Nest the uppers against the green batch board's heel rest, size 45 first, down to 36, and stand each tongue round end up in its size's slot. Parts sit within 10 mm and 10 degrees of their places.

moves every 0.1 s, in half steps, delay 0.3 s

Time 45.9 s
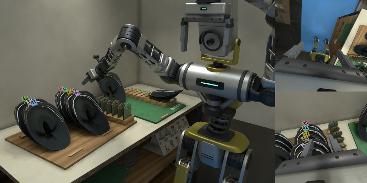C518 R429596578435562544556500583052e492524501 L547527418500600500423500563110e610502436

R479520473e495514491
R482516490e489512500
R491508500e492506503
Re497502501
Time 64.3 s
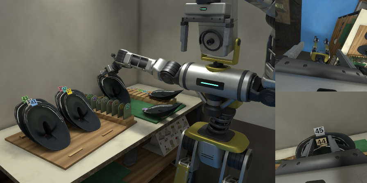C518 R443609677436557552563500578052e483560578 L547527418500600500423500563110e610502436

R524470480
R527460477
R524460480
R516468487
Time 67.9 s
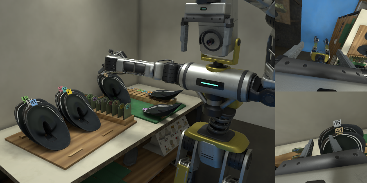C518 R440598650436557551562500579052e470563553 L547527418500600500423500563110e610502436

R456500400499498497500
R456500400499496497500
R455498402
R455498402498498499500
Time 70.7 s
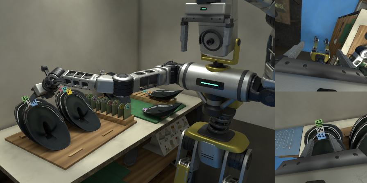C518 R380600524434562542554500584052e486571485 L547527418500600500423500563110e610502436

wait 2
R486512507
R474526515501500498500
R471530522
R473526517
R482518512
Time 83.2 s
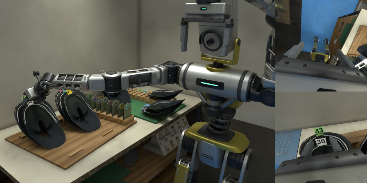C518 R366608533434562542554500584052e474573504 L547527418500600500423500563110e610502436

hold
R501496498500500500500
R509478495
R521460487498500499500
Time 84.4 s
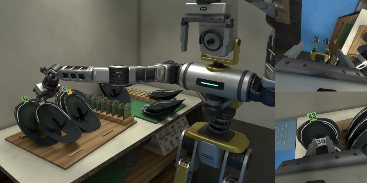C518 R382606527446577534554500584031e481562491 L547527418500600500423500563110e610502436

R571556487479500467500
R569556486479500467500e495484511
R569554486478500466500e494490513
R569552486478500466500e492498514
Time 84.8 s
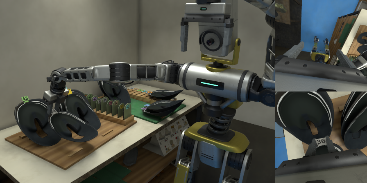C518 R399620524470594519554500584031e483559490 L547527418500600500423500563110e610502436

R568558490479500467500
R560560491482500470500
R538558499485500478500
R515554505490500487500
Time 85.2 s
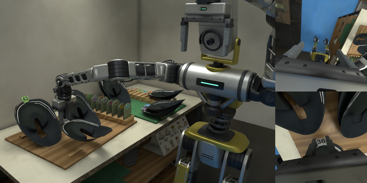C518 R414632521494600504554500584031e481557492 L547527418500600500423500563110e610502436

R501542507495500491500
R496526505
hold
R500502500
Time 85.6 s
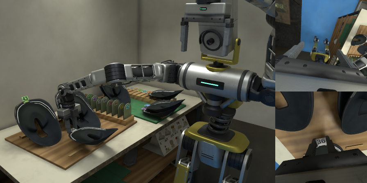C518 R421644521509599495554500584031e478562497 L547527418500600500423500563110e610502436

hold
hold
hold
hold
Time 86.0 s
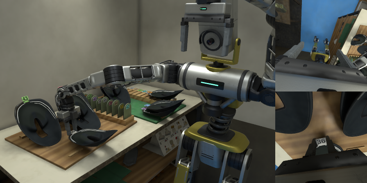C518 R420646522509599494554500584031e477565499 L547527418500600500423500563110e610502436

R500500500
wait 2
R497510503
R492520508
R492522508
R494516504
R497510503
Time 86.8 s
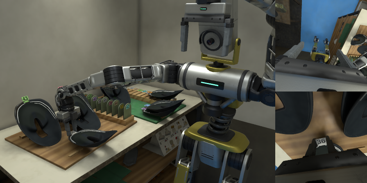C518 R420648522509599494554500584031e476565499 L547527418500600500423500563110e610502436

R497506501
hold
R500500500500500500521
hold
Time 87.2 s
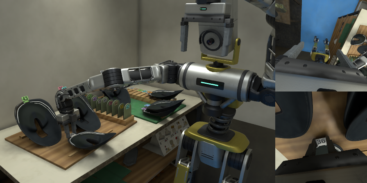C518 R419651523509599494554500584031e475568501 L547527418500600500423500563110e610502436

R500500500500500500500
hold
hold
hold
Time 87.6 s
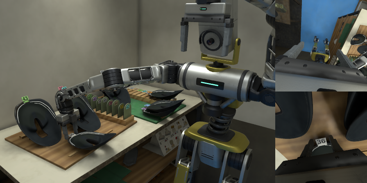C518 R418651523509599494554500584052e475569501 L547527418500600500423500563110e610502436

R497476503
R494450504
R485426504504500506500
R476420505508500512500
R463430504515500522500
R456450507518500528500
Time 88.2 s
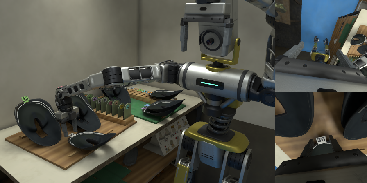C518 R418646524509599494554500584052e475566501 L547527418500600500423500563110e610502436

R451460507520500530500
R449464506521500531500
R450464504521500531500
R451464507521500533500
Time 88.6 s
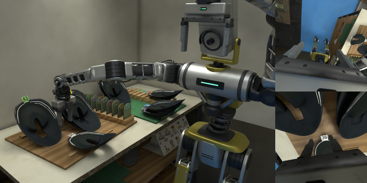C518 R411632525495600504554500584052e478559497 L547527418500600500423500563110e610502436

R451462507521500533500
R452462505521500531500
R452460505521500531500
R452460505521500533500
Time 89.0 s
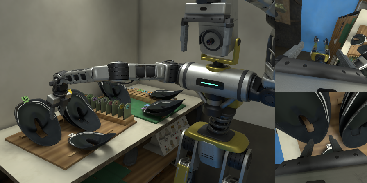C518 R400624526472594518554500584052e482559491 L547527418500600500423500563110e610502436

R452460505521500533500
R454460506521500531500
R455460504521500531500
R455460504519500532500
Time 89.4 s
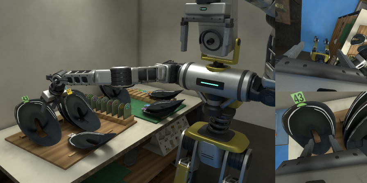C518 R391616527453583531554499584052e485563487 L547527418500600500423500563110e610502436

R454460506519500532500
R452462510520500530500
R451474512516500524500
R454488515510500517500
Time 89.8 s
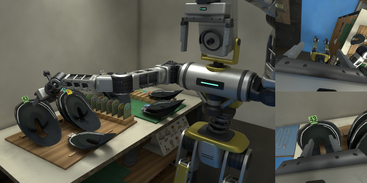C518 R381607528436564542554499584052e485570485 L547527418500600500423500563110e610502436

R467500516507500509500
R480504511
R491502505
R497500503
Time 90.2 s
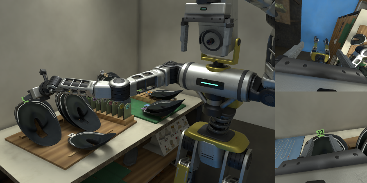C518 R370601530425545549555500584052e482578491 L547527418500600500423500563110e610502436

hold
hold
hold
hold
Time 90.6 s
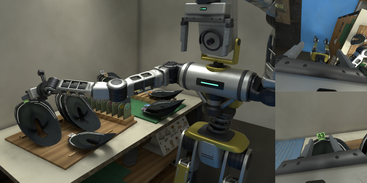C518 R367601532424542550555500584052e480579494 L547527418500600500423500563110e610502436

hold
R485506509501500503500
R470514518
R465520524
R467518521
R476512516500498500500
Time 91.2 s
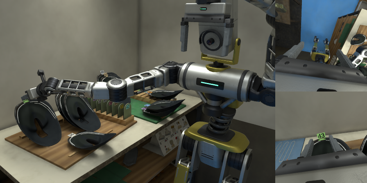C518 R365601533424541550554500584052e479580496 L547527418500600500423500563110e610502436

R485508509
R492502503
hold
hold
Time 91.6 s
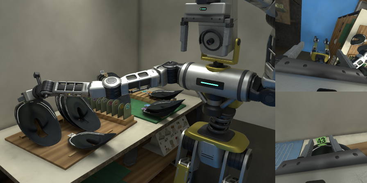C518 R359605537424541550555500584052e473581509 L547527418500600500423500563110e610502436

R501500498500500500460
R500500500500500500460
R500500500500500500460
hold
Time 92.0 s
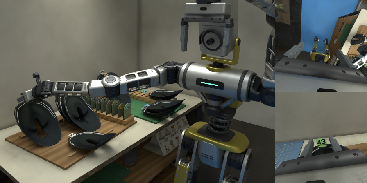C518 R358605538423541550554500584052e472580511 L547527418500600500423500563110e610502436

R503496499
R509478495
R517456490
R524430489
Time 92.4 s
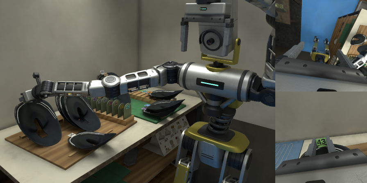C518 R358605538423541549554500584031e472580511 L547527418500600500423500563110e610502436

R527412492
R524400504
R522398519
R529408539500502500500
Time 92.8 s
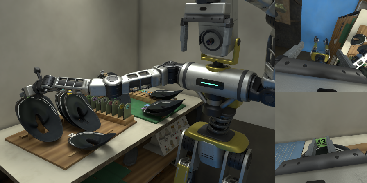C518 R361597536423541549554500584031e475577502 L547527418500600500423500563110e610502436

R541426557
R552456575498502499500
R558484586e522432490
R562500593501504498500e519426502
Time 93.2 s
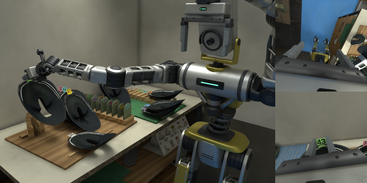C518 R367576540423541550554500584031e478564496 L547527418500600500423500563110e610502436

R564502593e517420516
R563502591499502497500
R563504591499502497500
R562506588499502497500e514428552
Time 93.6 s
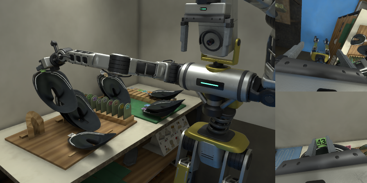C518 R379570558424541550556500583031e483549494 L547527418500600500423500563110e610502436

R561506585500502496500
R558504586502502496500
R561502590501502498500
R563500591500502500500e482510527
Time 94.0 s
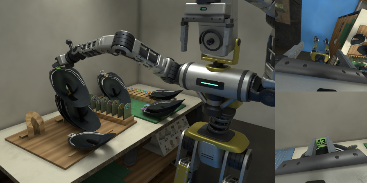C518 R392571577426543551557501582031e486530503 L547527418500600500423500563110e610502436

R563502591498502499500e482502540
R563502591498504499500e481500548
R562504593e482498556
R562504593501502498500e484498563
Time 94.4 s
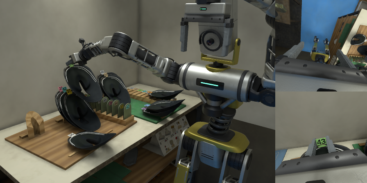C518 R405571596427544552558500581031e483532508 L547527418500600500423500563110e610502436

R565504591501502498500e488498569
R563504591498502499500e490498572
R563506591498504499500e492502577
R561510590e496506579
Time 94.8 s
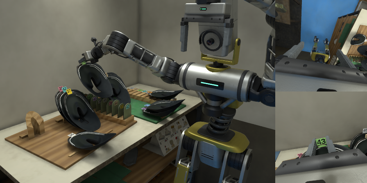C518 R417572613428545553560500580031e479532520 L547527418500600500423500563110e610502436

R561516590e505502585
R558530586500502500500e504512587
R556546581498504499500e501526583
R552560575e501538579
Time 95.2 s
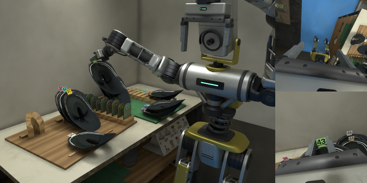C518 R432574636430546554561500579031e478532536 L547527418500600500423500563110e610502436

R548568569501502498500e503546578
R543574567
R536574562500502500500
R522568549
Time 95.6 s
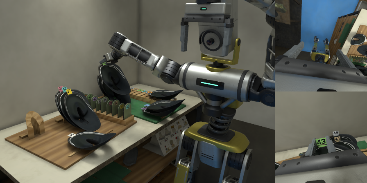C518 R444583653431547555562501578031e478537554 L547527418500600500423500563110e610502436

R506558535
R498540521
R495526511
R498512504
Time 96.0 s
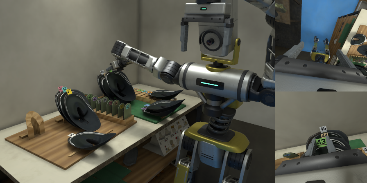C518 R452598667431547555563500578031e480549569 L547527418500600500423500563110e610502436

R500504500
R500500500498500499500
hold
hold
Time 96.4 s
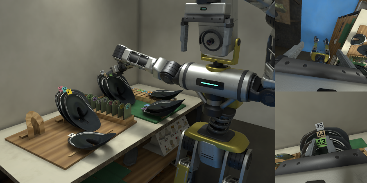C518 R451605670431547556563500578031e481553572 L547527418500600500423500563110e610502436

hold
hold
R497510503
R493520506
R492522508
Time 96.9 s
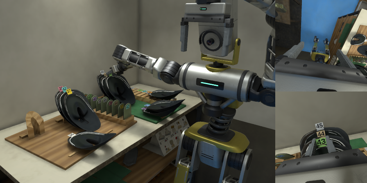C518 R451605670431547555563501578031e481553572 L547527418500600500423500563110e610502436

R493516506
R497510503501500498500
R497506501
hold
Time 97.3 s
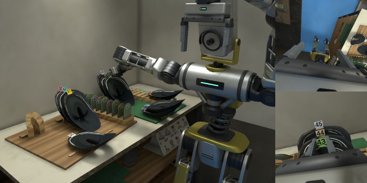C518 R450609671431547555563501578031e481555574 L547527418500600500423500563110e610502436

R500502500500500500521
hold
hold
hold
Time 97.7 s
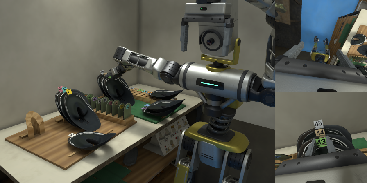C518 R449610671432548555563500578033e481556574 L547527418500600500423500563110e610502436

R503498499
R514488489
R527474479
R530464476
R524462480
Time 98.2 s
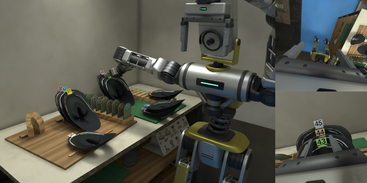C518 R449610671432548555563500578052e481556574 L547527418500600500423500563110e610502436

R515470485
R510480491
hold
hold
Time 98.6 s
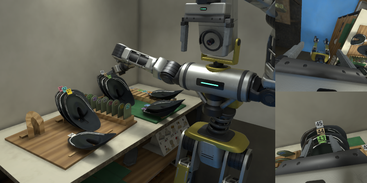C518 R455604667432548556563500578052e480551570 L547527418500600500423500563110e610502436

R500500500
hold
hold
hold
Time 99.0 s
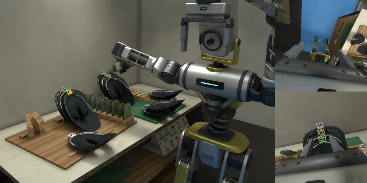C518 R456600666432548555563500578052e480549569 L547527418500600500423500563110e610502436

hold
R508516492497500497488
R520534485494500493500
R531552474491500490500
R538562468490500489500
R541572466489500486500e504500506
R546578463487500484500
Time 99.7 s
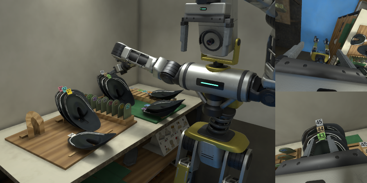C518 R458604664433550554563500578040e479550569 L547527418500600500423500563110e610502436

R545580463487500484500
R540578467487500485500
R523572482490500489500
R507562494493500491500
